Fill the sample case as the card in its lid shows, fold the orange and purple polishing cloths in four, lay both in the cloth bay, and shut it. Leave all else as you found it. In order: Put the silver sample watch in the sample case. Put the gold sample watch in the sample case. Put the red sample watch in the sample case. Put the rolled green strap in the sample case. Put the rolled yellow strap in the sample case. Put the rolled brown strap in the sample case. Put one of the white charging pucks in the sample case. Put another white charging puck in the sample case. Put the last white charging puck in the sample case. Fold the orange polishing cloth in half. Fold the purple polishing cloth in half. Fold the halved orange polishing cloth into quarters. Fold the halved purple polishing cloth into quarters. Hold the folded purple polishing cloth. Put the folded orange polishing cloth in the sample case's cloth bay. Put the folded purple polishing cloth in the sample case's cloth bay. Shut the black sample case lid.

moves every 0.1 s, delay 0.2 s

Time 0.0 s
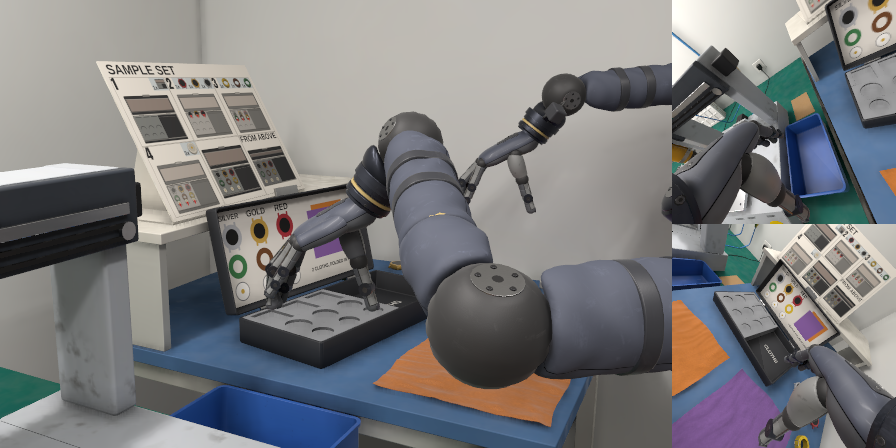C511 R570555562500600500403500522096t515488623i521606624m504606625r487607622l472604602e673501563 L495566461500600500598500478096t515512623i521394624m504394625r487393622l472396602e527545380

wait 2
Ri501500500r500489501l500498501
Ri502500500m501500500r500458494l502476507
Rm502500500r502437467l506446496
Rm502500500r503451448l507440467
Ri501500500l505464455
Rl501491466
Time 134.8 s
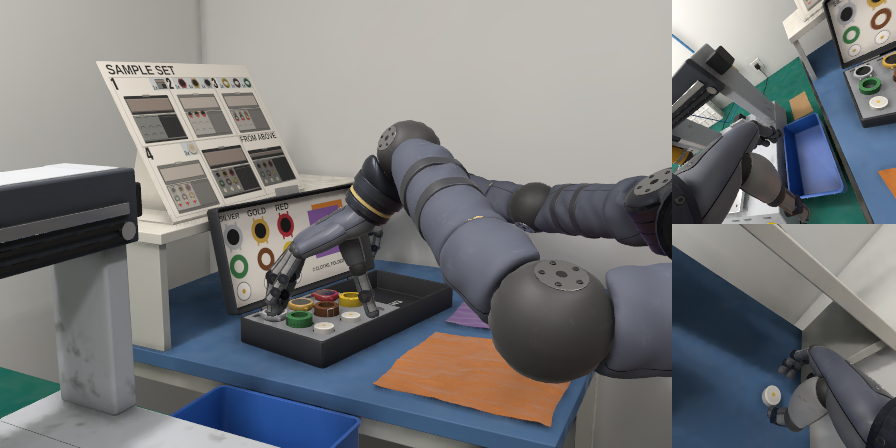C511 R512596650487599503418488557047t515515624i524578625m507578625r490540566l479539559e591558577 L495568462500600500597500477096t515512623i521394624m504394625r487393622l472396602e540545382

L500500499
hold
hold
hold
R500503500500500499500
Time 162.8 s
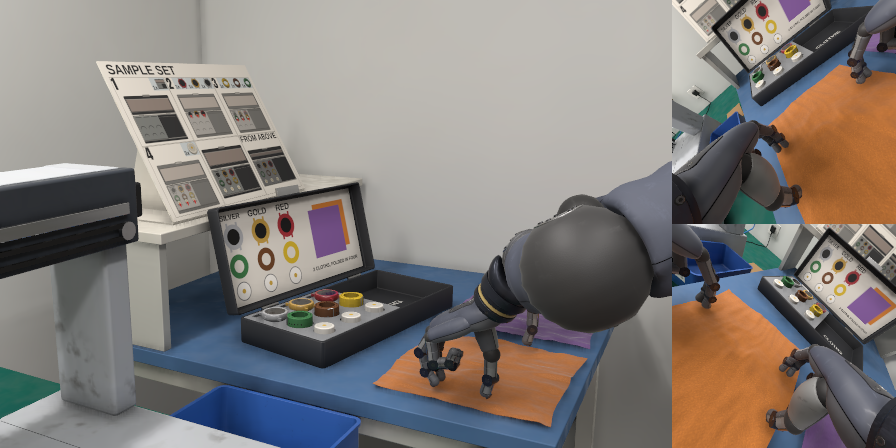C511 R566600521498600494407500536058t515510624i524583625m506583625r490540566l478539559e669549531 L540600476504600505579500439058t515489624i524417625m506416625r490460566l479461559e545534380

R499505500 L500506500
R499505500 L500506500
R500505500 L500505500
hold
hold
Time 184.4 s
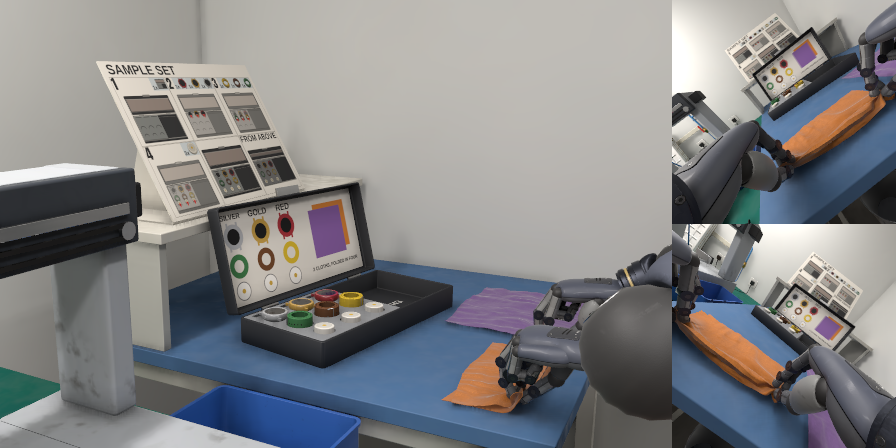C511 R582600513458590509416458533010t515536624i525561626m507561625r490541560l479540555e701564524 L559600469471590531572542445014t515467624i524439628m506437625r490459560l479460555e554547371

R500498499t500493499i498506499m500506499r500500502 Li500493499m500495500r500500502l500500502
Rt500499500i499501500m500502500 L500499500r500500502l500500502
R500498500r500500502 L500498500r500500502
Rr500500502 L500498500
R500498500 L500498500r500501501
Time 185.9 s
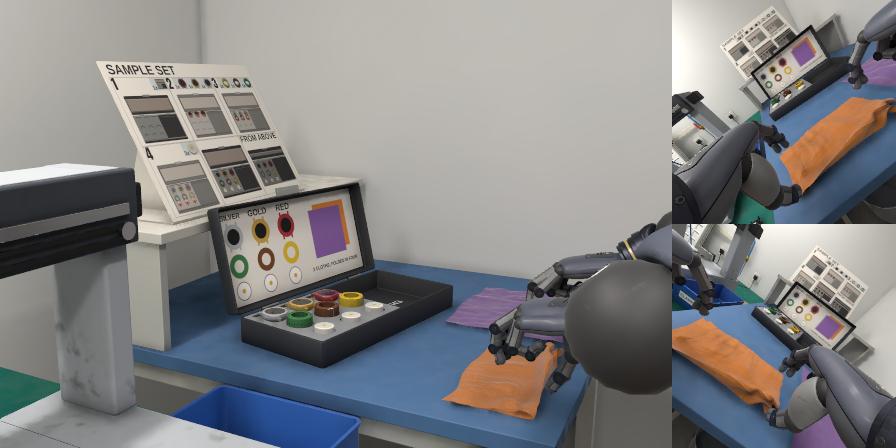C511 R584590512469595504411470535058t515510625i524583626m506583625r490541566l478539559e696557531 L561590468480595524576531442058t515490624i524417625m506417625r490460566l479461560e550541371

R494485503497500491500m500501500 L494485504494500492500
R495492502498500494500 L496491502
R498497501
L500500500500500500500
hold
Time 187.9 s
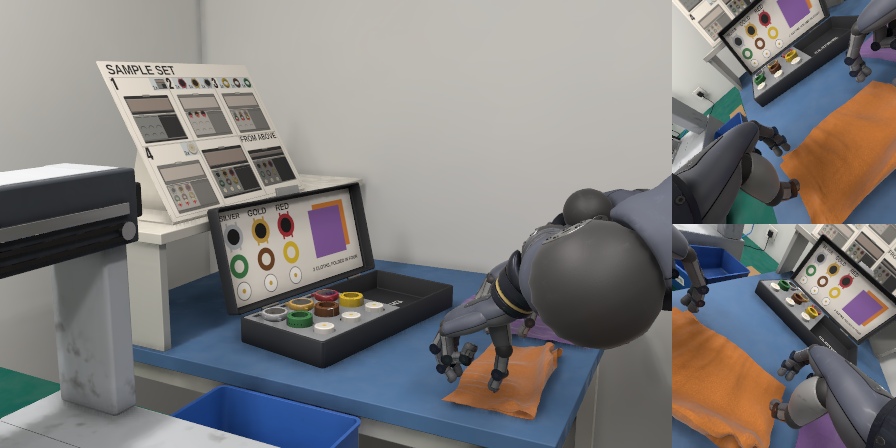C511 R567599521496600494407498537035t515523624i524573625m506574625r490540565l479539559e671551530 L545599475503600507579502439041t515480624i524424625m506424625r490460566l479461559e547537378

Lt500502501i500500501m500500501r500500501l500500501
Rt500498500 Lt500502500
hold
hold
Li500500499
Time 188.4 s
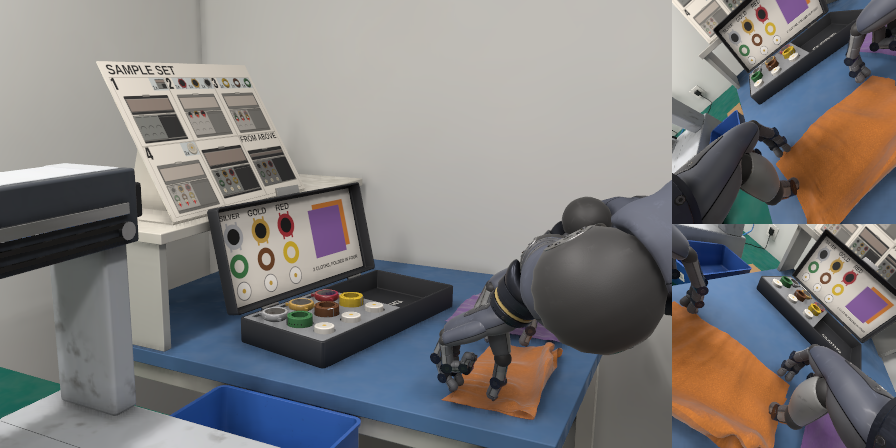C511 R567601521496600494407498537040t515520624i524574625m506574625r490540566l479539560e671551530 L545601475503600507580502439040t515480624i524426626m506426626r490460567l478461560e547538378

hold
R501500499 L501500499
R502503498 L503502498
R504506498 L506505497
R503507499 L505506498
R501505499 L502506499
R500503500 L500504500
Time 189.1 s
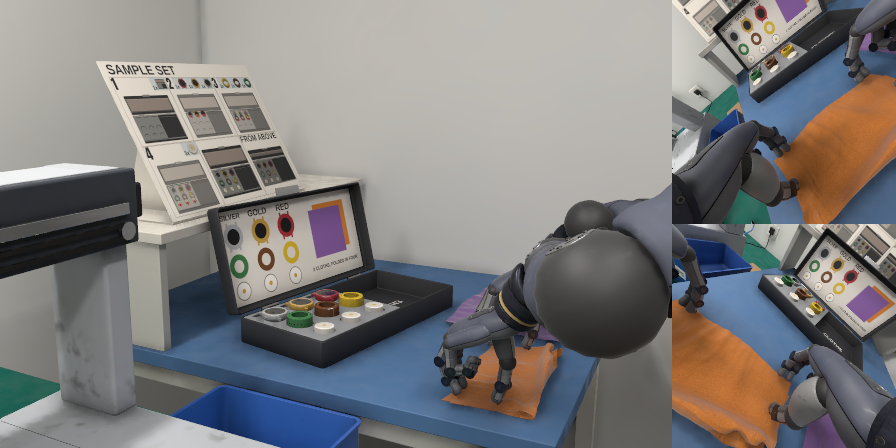C511 R568603521496600494407498537040t515519624i524574625m506574625r490540566l479539560e672552530 L546602474503600507579502439040t515481624i524426625m506426626r490460567l478461560e548539378

R500502500 L500502500
hold
hold
Rt500504500i500496500m500496500 Lt500496500i500503500m500505499
Rt500505500m500495500 Li500504500m500505500
Rt500505500i500496500m500495500 Lt500496500i500504500m500505500
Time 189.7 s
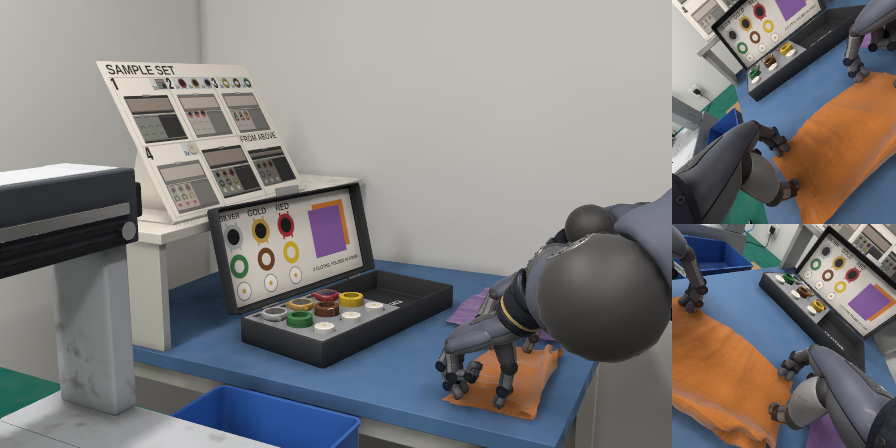C511 R568604521496600494407498537039t515520624i524574625m506574625r490540566l479539560e672552529 L546603474503600507580502439040t515480624i524426625m506426625r490460567l478461560e548539378

Rt500504500i500496500m500495500 Lt500496500i500504500m500504500
Rt500504500i500496500m500495500 Li500504500m500505500
Rt500504500i500496500m500495500 Lt500496500i500504500m500505500
Rt500505500i500495500m500495500 Lt500496500i500504500m500505500
Rt500505500i500495500m500495500 Lt500496500i500504500m500505500
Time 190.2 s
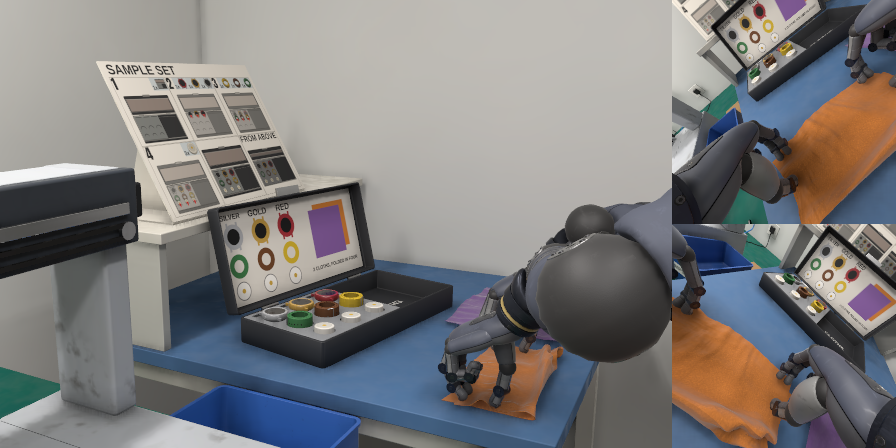C511 R568604521496600494407498537025t515526624i524567625m506566625r490540566l479539560e672552529 L546603474503600507580502439027t515475624i524433625m506434625r490460567l478461560e548539378

Rt500505500i500495500m500494500 Lt500496500i500504500m500505500
Rt500505500i500495500m500494500 Lt500496500i500504500m500505500
Rt500505500i500495500m500494500 Lt500496500i500504500m500505500
Rt500505500i500495500m500494500 Lt500496500i500504500m500505500
Rt500505500i500495500m500494500 Lt500496500i500504500m500505500
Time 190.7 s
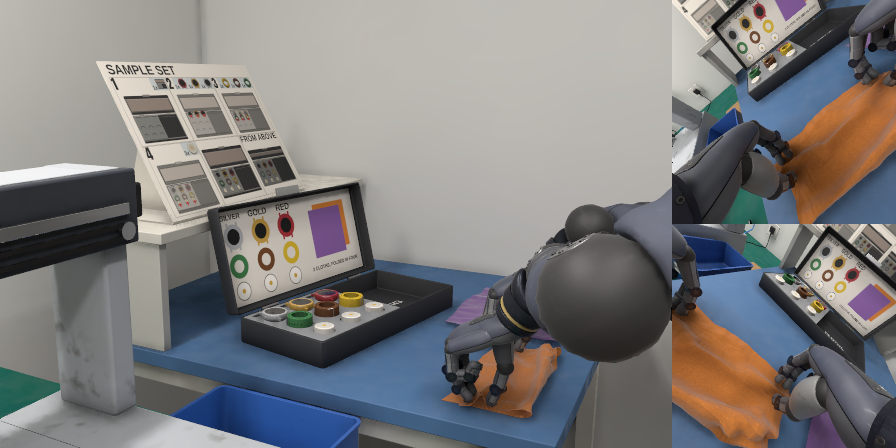C511 R568603521496600494407498537010t515533625i524559625m506557626r490540566l479539560e672552529 L546603474503600507580502439014t515469624i524439625m506442625r490460567l478461560e548539378

Rt500505500i500495500m500494500 Lt500495500i500504500m500505500
Rt500505500i500494500m500494500 Lt500495500i500504500m500506500
Rt500506500i500494499m500495499 Lt500495500i500504500m500506500
Rt500509499i500494498m500497498 Lt500495500i500505500m500505499
Rt500509497i499496498m499495497l500500499 Lt499494500i500505500
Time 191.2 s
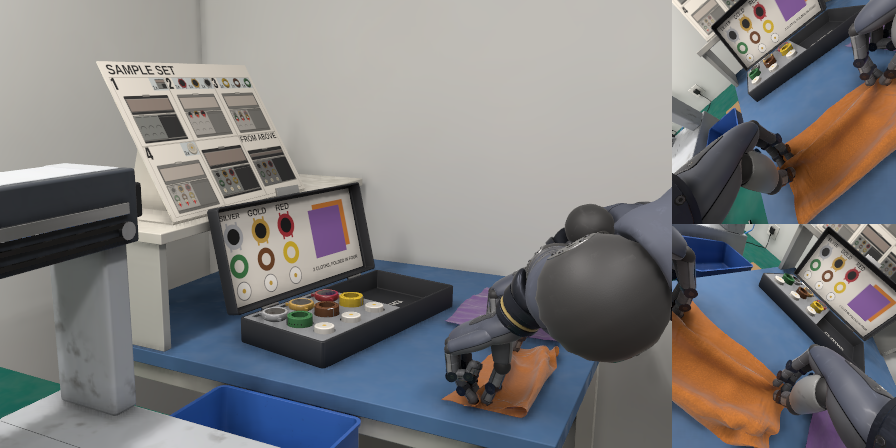C511 R568603521495600494407498537000t515537626i524552626m507551627r490540566l479539560e672552529 L546603474503600507580502439001t516463625i524445625m506449626r490460567l478461560e548539378

Rt501516494i497493497m499491495r500500497l500500498 Lt499492499i499506499
Rt502521491i496490496m498487494l501500497 Lt499495499i499504499
Rt502522491r500500497 Lt500489496i498506498m499507497r500500499l500500499
Rr500500497l501501497 Lt501482494i497509497m499510495r500500497l501500497
Rr500500497 Lt501478492i497510496m498512494
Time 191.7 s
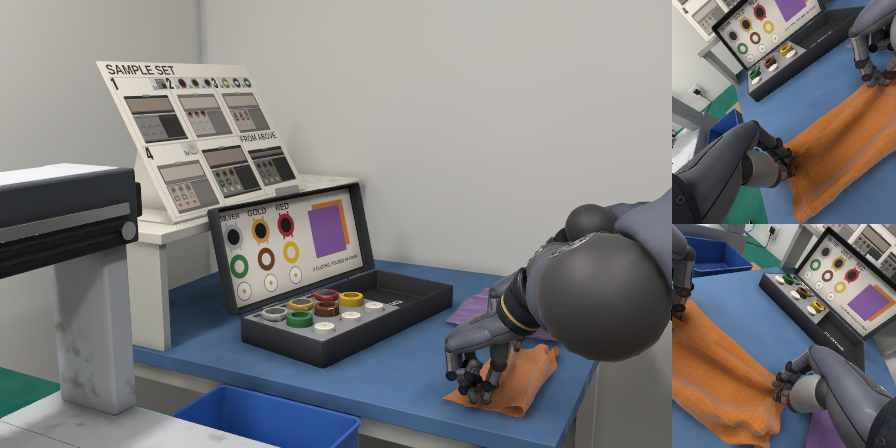C511 R568603520496600494407498537000t514538625i524550625m504549626r490540563l479539557e672552529 L546603474503600507579502439000t516462626i525448626m507450627r490460566l478461560e548539378

Rr500500497l500500498 Li497510496r500500497l501499497
Rr500500497l500500498 Lt501479492r500500497l501499497
Rl500501498 Lr500500497
Rr500501498l500501498 Lr500500497l500500498
Rr500501498l500501498 Lr500500497l500500498
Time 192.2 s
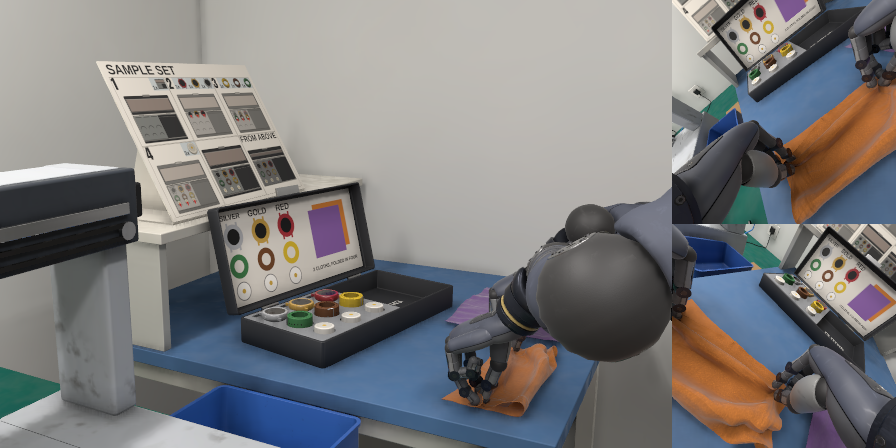C511 R568603520496600494407498537000t514539625i524550625m502548626r490540559l479540554e672552529 L547603474503600507579502439000t516460625i525448626m502453626r490460562l479460555e548539378

Ll500500498
R500500501r499501499l500501499 Lr500499498l500499498
R501496500 L500497499r500499498
R502491500r500501499 L501492498l500499499
R502486499i497490496r500502499 L502487498r500499499l500499499
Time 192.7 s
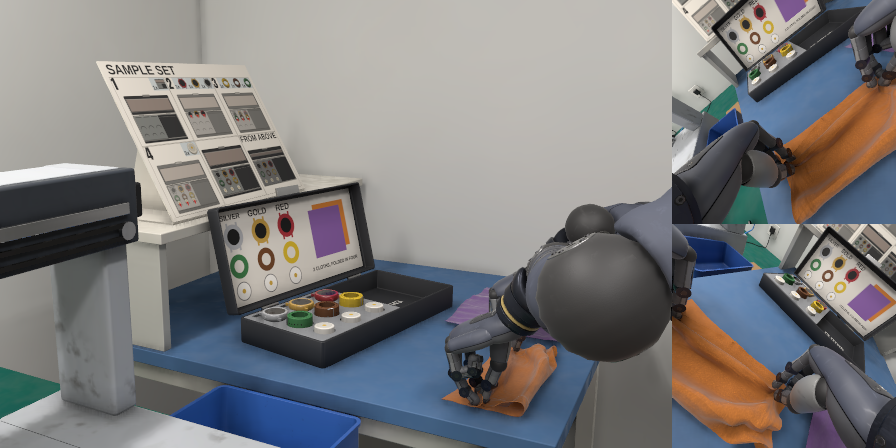C511 R568603521496600494407498537000t514540625i524550625m502548626r490541557l478541551e673552529 L547603474503600507579502439000t516460625i525448626m502453626r490460558l479460552e548539378

R503483498 L503485498
R505483498 L504484498r499499499e496491499
R506484497 L504484498r499499499
R506487497 L504486498r500498499
R505489497 L503489498
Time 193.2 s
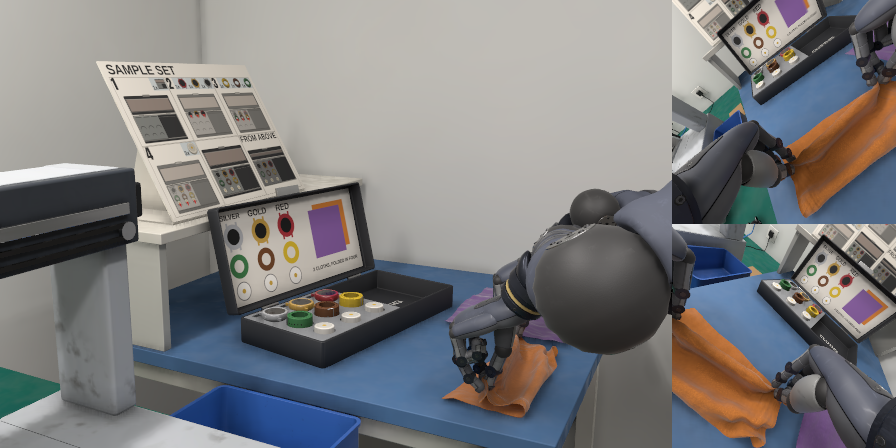C511 R570596520496600494407498537000t515541625i525551626m503546625r490543556l478542551e674550532 L548596473503600507580502439000t516459625i525448626m502453626r490458556l478458551e546535377

R503493499 L502493499
hold
hold
hold
hold
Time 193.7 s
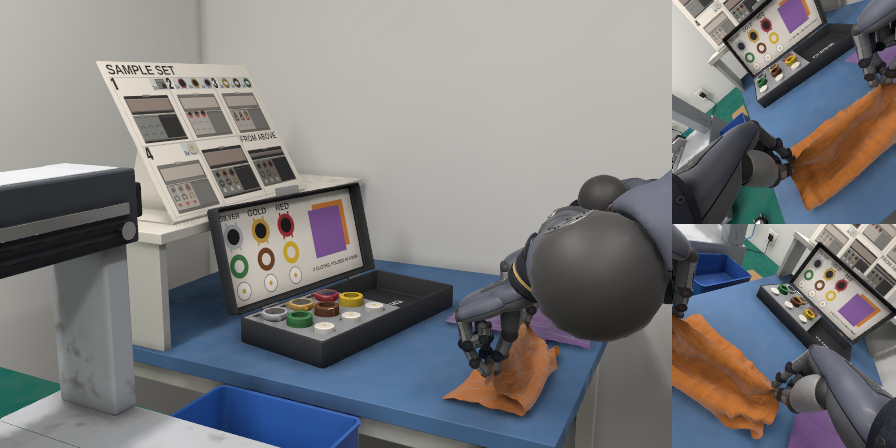C511 R572592519496600494407498537000t515541625i525551626m503546625r490543556l478542551e675550533 L549592473503600507580502439000t516459625i525448626m502453626r490457556l478458551e546534376

hold
R504495498 L502495499
R507489496 L504489498
R510484495 L505484497
R510482495 L506482497
R510480495e503491508 L506481497
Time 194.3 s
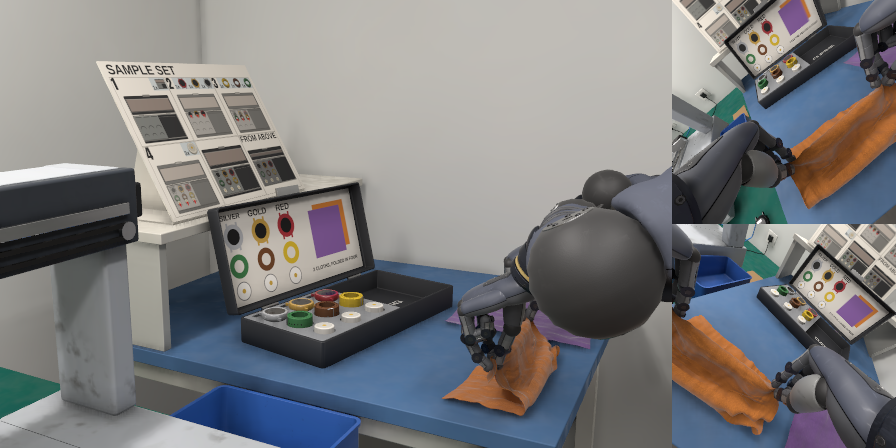C511 R574588518496600494407498537000t515541625i525551626m503546625r490543556l478542551e676549534 L550588472503600507580502439000t516459625i525448626m502453626r490457556l478458551e545533376

R509479496 L505480497
R507478496 L504479498
R506477497 L503479498
R506477497 L503480498
R505479498 L503481499
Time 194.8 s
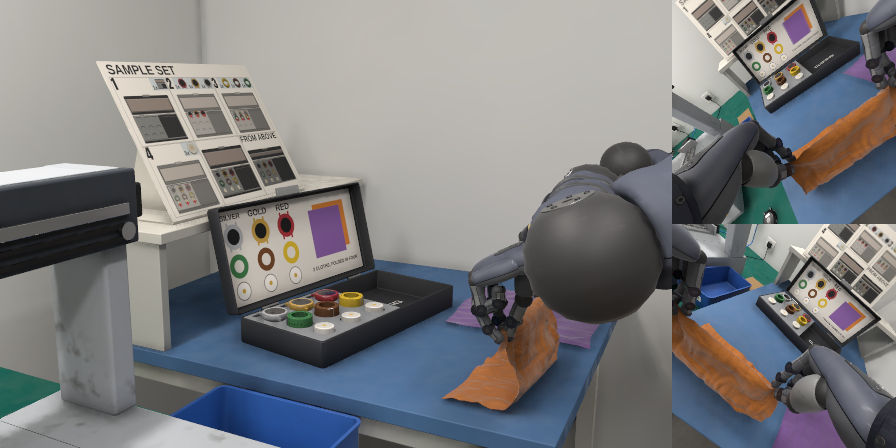C511 R578577515495600494407498537000t515541625i525551626m503546625r490543556l478542551e678545537 L553577471503600507580502439000t516459625i525448626m502453626r490457556l478458551e544530375

R503481499 L502483499
R502485499 L501486499e497491501
R501491499 L500492499
R500496500 L500497500
hold
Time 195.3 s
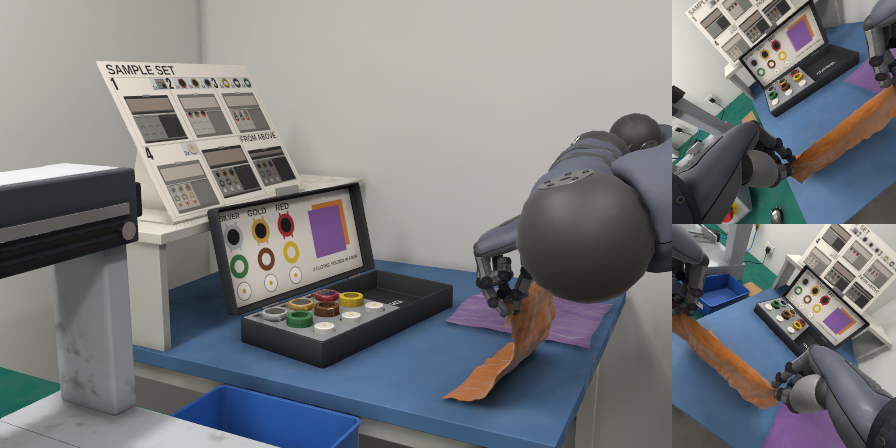C511 R580568514496600494407498537000t515541625i525551626m503546625r490543556l478542551e677541539 L554569470503600507580502439000t516459625i525448626m502453626r490457556l478458551e543526376

hold
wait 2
R504503498 L503503498500501500500
R507506495500501500500 L506507497500502501500
R509509494501502501500 L507510495501502501500
R509510494 L507510495501502501500
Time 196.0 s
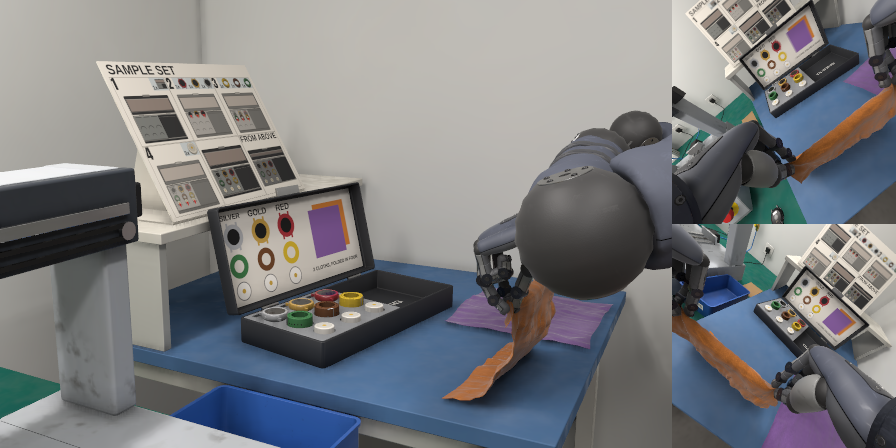C511 R581568514496600494407498537000t515541625i525551626m503546625r490543556l478542551e678542539 L555570470503600507579502439000t516459625i525448626m502453626r490457556l478458551e543527375

R510512493500501501500 L508511495501502501500
R510513494500502501500 L508513495501502501500
R510514494500502501500 L508515495502502502500
R509514494501502502500 L508516494502501503500
R510517494502502504500 L508516494503501505500
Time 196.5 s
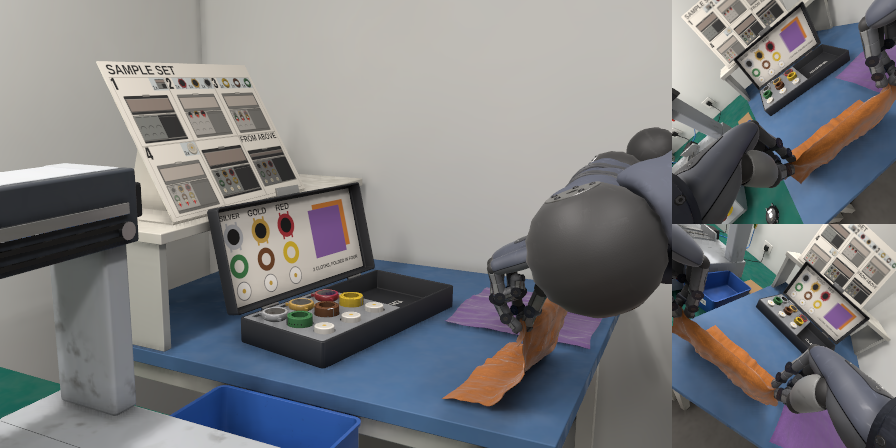C511 R586574511494600495408496540000t515541625i525551626m503546625r490543556l478542551e683547537 L558576467501600509577505436000t516459625i525448626m502453626r490457556l478458551e545530372

R510519494503501506500 L508517494505500506500
R509519494503500507500 L507518496506500507500
R507519496503500508500e519510495 L503517498507500508500
R502518500505500510500 L497515502508500509500
R496516503506500513500 L492514505509500510500e506509497
